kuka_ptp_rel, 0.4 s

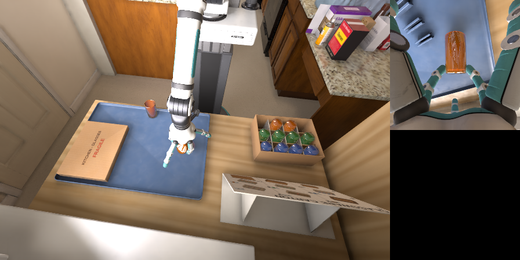R joints 4 52 94 0 33 -14, 626 -42 891, 1 0 -100, 98 18 1, 158, tips 0 -118 127, 111 -36 129, 20 27 154, -69 95 129, -28 -8 153. Torso joints 806. Base. Camera 986 47 1552, -56 -6 -83, -14 99 2

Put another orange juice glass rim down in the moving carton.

PTP_REL {A1 -1.94, A2 -4.23, A3 9.06, A4 -1.70, A5 -6.07, A6 3.48}
